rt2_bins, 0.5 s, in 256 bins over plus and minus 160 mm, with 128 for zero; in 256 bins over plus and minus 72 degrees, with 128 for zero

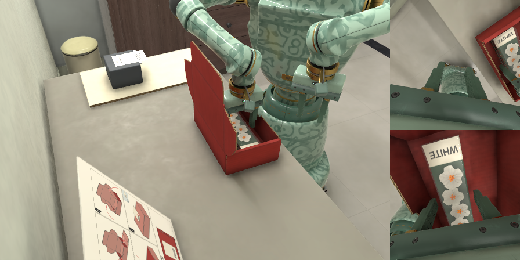R 579 -36 46, 1 0 -100, 74 -68 0, 70. L 563 146 139, 0 0 -100, -1 -100 0, 40. Base. Camera 1310 225 703, -66 -37 -66, -46 89 -3

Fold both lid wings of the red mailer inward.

0 128 129 154 128 128 128 93 128 128 128 128 128 128 162 128 128 128
